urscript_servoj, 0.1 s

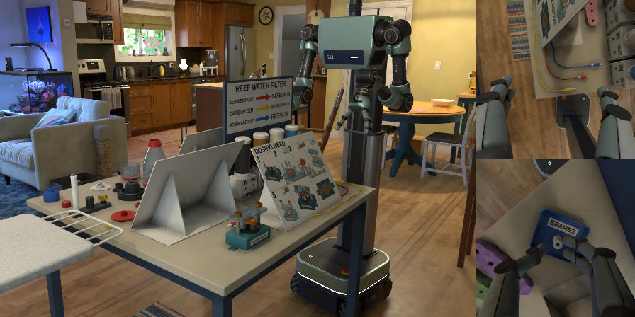R joints 11 -2 72 -2 -82 -68, 469 -222 849, 0 0 -100, 37 93 0, 22, tips 0 -20 146, 12 19 147, -12 19 147. L joints -18 2 138 2 -99 92, 371 241 1060, 34 0 -94, 0 -100 0, 126, tips 0 75 145, 12 -74 147, -12 -74 147. Torso joints 916. Base. Camera 1924 1240 1386, -65 -72 -25, -74 67 1
servoj([0.1843, -0.0343, 1.2527, -0.0328, -1.4347, -1.1784]) # right
rq_move(210) # right
set_thumb([0.000, -0.020, 0.146]) # right
set_index([0.012, 0.019, 0.147]) # right
set_middle([-0.012, 0.019, 0.147]) # right
servoj([-0.3152, 0.0356, 2.4012, 0.0290, -1.7342, 1.6000]) # left
rq_move(0) # left
set_thumb([0.000, 0.075, 0.145]) # left
set_index([0.012, -0.074, 0.147]) # left
set_middle([-0.012, -0.074, 0.147]) # left
set_torso([0.916])
set_base([0.000, 0.000, 0.0000])

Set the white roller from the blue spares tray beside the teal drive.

servoj([0.1932, -0.0326, 1.2058, -0.0311, -1.3959, -1.1773]) # right
set_index([0.012, 0.020, 0.147]) # right
set_middle([-0.012, 0.020, 0.147]) # right
